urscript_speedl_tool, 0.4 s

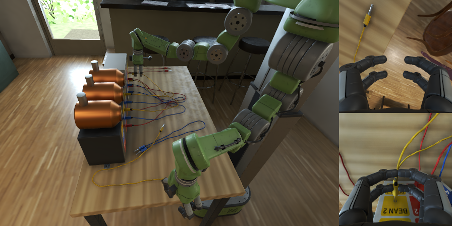R -178 595 1059, -4 100 0, 17 0 -99, 0, tips 18 0 129, 18 11 129, -18 12 129, -18 -11 129. L 70 573 231, 0 100 0, 60 0 -80, 34, tips 18 24 131, 18 -25 131, -18 -25 130, -18 25 131. Base. Camera 672, 4 66 75, 100 -6 0

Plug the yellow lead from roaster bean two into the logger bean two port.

speedl(in_tool([-0.025, -0.001, 0.000, 0.00, 0.00, 0.00]), a=5) # right
rq_move(255) # right
set_thumb([0.000, 0.000, 0.000]) # right
set_index([0.000, 0.000, 0.000]) # right
set_middle([0.000, 0.000, 0.000]) # right
set_ring([0.000, 0.000, 0.000]) # right
speedl(in_tool([0.000, 0.000, 0.000, 0.00, 0.00, 0.00]), a=5) # left
rq_move(188) # left
set_thumb([0.000, 0.000, 0.000]) # left
set_index([0.000, 0.000, 0.000]) # left
set_middle([0.000, 0.000, 0.000]) # left
set_ring([0.000, 0.000, 0.000]) # left
set_base([0.000, 0.000, 0.000])
